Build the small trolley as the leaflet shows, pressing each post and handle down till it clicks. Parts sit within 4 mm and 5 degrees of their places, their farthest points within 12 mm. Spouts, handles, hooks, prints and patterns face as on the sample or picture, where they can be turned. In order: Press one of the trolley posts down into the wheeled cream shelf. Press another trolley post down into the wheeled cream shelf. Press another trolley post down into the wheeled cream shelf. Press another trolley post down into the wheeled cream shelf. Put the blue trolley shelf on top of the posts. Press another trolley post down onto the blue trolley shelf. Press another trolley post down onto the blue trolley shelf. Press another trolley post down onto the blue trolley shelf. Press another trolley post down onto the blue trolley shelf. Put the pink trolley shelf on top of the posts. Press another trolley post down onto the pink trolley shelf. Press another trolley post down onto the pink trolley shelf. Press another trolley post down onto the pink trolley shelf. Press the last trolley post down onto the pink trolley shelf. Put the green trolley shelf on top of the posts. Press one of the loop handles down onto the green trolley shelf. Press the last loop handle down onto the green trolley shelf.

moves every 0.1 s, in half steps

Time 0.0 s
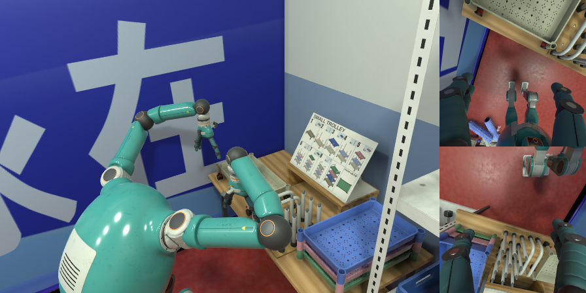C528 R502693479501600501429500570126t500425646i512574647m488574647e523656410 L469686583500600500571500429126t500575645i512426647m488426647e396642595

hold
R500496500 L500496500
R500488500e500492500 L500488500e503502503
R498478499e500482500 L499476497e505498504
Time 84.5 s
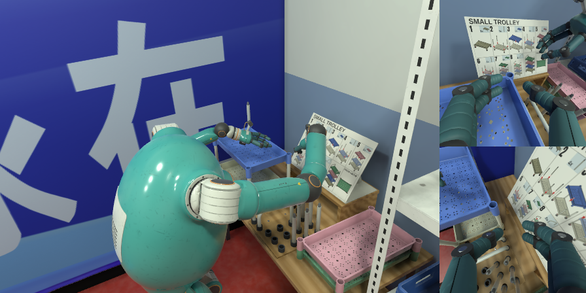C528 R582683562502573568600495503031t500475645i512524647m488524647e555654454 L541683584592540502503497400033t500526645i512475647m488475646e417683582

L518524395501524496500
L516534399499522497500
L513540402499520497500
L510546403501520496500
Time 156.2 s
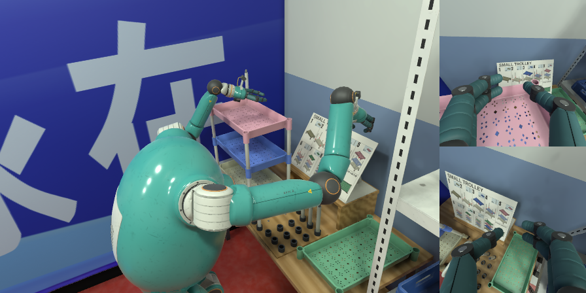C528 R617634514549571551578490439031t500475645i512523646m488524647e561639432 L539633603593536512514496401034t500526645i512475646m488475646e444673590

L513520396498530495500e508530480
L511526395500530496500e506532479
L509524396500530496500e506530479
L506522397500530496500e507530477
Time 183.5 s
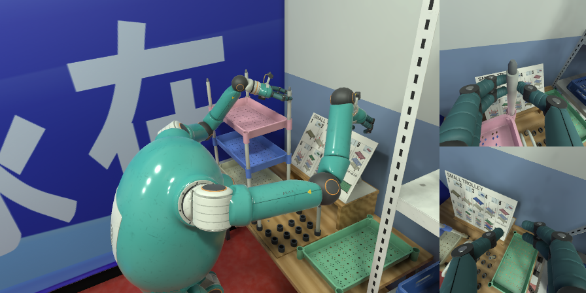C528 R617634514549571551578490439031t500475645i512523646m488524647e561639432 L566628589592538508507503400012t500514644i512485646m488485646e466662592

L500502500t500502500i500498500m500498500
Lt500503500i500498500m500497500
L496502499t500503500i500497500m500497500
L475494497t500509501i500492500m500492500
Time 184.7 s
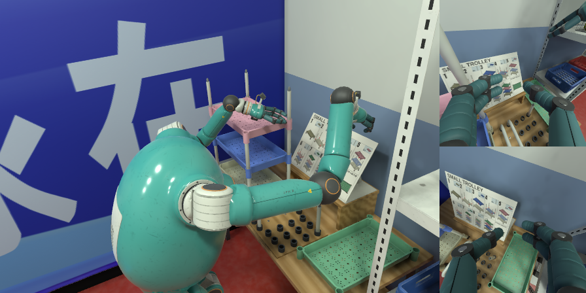C528 R617633514549571551578490439031t500475645i512523646m488524647e561638432 L556644561593536488487499401034t500526646i512475647m488475646e456677586

L504564407496520500500e498552461
L504562407496520500500e498546461
L502558406497520501500e498542463
L499560405497520501500
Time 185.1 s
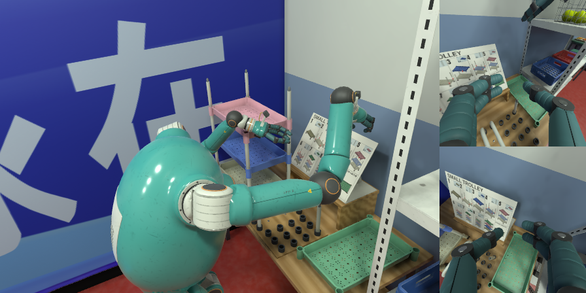C528 R617633514549571551578490439031t500475645i512523646m488524647e561638432 L556657540590536474473497404034t500526646i512475647m488475646e456688577

L501558406497518501500
L504566413499514504500
L507576423499512504500
L513588439499508502500
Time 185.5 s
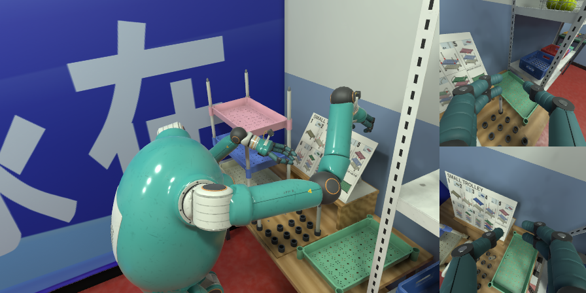C528 R617634514549571551578490439031t500475645i512523646m488524647e561638432 L557672522586537464464495407034t500526646i512475647m488475646e455696568

L519600458500504500500
L525606475e463536451
L528608489501498498500e466530456
L530608501501494498500
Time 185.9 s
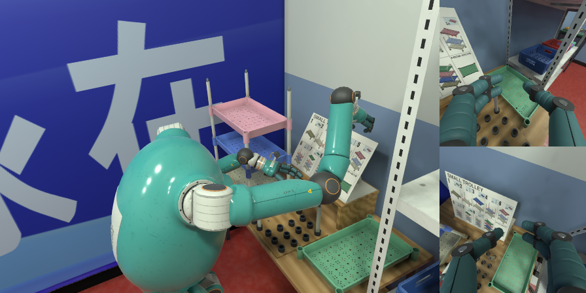C528 R617634514549571551578490439031t500475645i512523646m488524647e561639432 L562695517586536465464496407034t500526646i512475647m488475646e448703558

L529606507501492498500
L531606514501492498500
L532606521503492497500
L533606526503490497500
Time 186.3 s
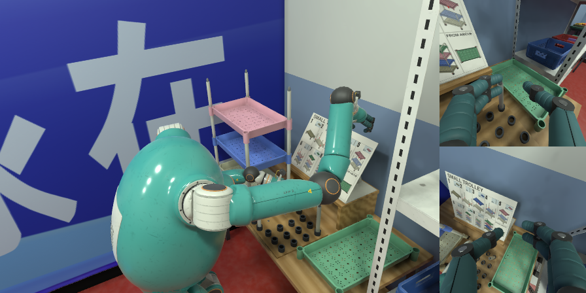C528 R617633514549571551578490439031t500475645i512523646m488524647e561639432 L569718521589535470469499405034t500526646i512475647m488475646e445706553

L533604526503490499500
L533594519501492498500
L534582513501494498500
L529562507
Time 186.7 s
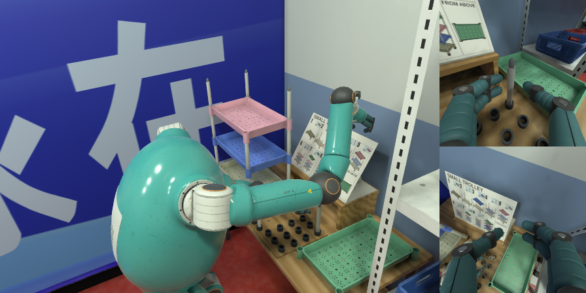C528 R617634514549571551578490439031t500475645i512523646m488524647e561639432 L576737524591534475474500404034t500526646i512475647m488475646e449706551

L521540502
L511518500502498501500
hold
hold
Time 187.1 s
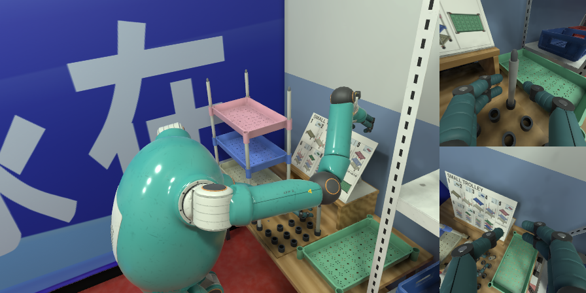C528 R617634514549571551578490439031t500475645i512523646m488524647e561639432 L578740524591534476475501403034t500526646i512475647m488475646e453706550

L500500500
hold
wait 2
L515500495
L532500491
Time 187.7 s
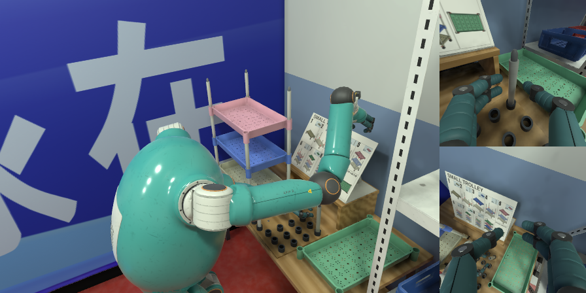C528 R617634514549571551578490439031t500475645i512523646m488524647e561639432 L579741524591534476475500403034t500526646i512475647m488475646e454706550

L537498489498500499500
L532500491t500496500i500505500m500503501
L520500493t500488500i500512500m500511501
L510500497i500508500m500512500
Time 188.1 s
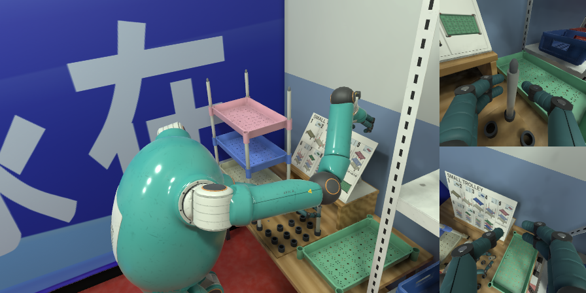C528 R617634514549571551578490439031t500475645i512523646m488524647e561639432 L585740522591534476475500403025t500521646i512480647m488478647e460706548

Lt500494500i500506500m500506500
Lt500498499i500503499m500502499
Lt500495497i500505498m500504498
Lt500490496i500508497m500508497
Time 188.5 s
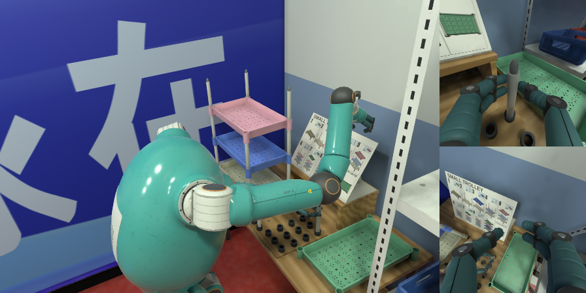C528 R617634514549571551578490439031t500475645i512523646m488524647e561639432 L586741522591534476475500403014t500516645i512485647m488484647e461706548

Lt500488496i500509497m500509497
Lt500489496
Lm500509497
Li500509497
L500496500
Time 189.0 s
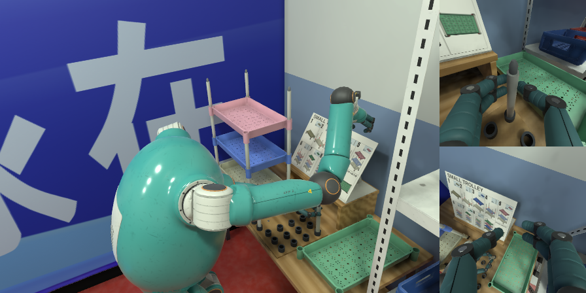C528 R617634514549571551578490439031t500475645i512523646m488524647e561639432 L586741522591534476475500403012t500514645i512485647m488484646e461706548

L500480500
L500460500
L496440499
L491426494499502502500
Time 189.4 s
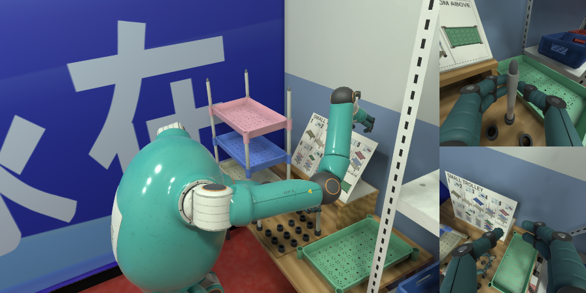C528 R617634514549571551578490439031t500475645i512523646m488524647e561639432 L585733522591534476475500403012t500514645i512486647m488484646e459706547

L476416484499506502500
L459410478500510500500
L446412472497514501500
L441412470497516501500
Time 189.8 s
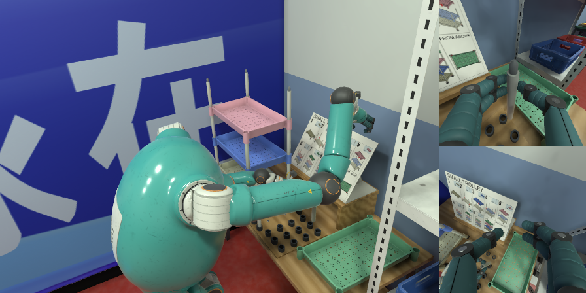C528 R617634514549571551578490439031t500475645i512523646m488524647e561639432 L578714518589535470469499405012t500514645i512486647m488484646e454706550

L438412471497516501500
L440410477497516501500
L442406484500516500500e492482538
L443404491500514500500
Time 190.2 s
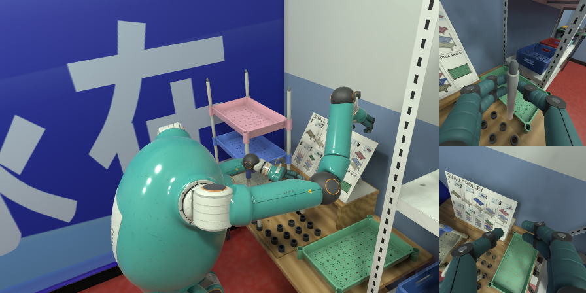C528 R617634514549571551578490439031t500475645i512523646m488524647e561639432 L565694513585535460458497409012t500514645i512486647m488484646e451703558

L447404498500514500500
L451404509500512500500
L457402522502510501500
L462402532502508501500
